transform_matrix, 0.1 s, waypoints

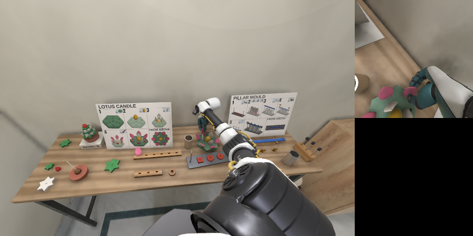R 399 -599 59, -35 15 -93, 85 -36 -38, 19, tips 15 30 124, 23 64 125, 6 63 126, -10 40 65, -21 40 58. Base. Head -42 42. Camera 53 -62 728, 55 -49 -68, -66 -75 0
matrix: 0.386 0.853 -0.350 0.399 0.922 -0.357 0.149 -0.599 0.002 -0.380 -0.925 0.059; gripper: 0.019; thumb: 0.015 0.030 0.124; index: 0.023 0.064 0.125; middle: 0.006 0.063 0.126; ring: -0.010 0.040 0.065; little: -0.021 0.040 0.058
base: 0.000 0.000 0.000
head: -0.725 0.738

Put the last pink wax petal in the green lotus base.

matrix: 0.395 0.855 -0.336 0.399 0.919 -0.365 0.152 -0.600 0.007 -0.369 -0.929 0.058; thumb: 0.015 0.029 0.125; index: 0.023 0.063 0.126; middle: 0.007 0.063 0.126; ring: -0.010 0.040 0.066
base: 0.000 0.000 0.001
head: -0.722 0.738
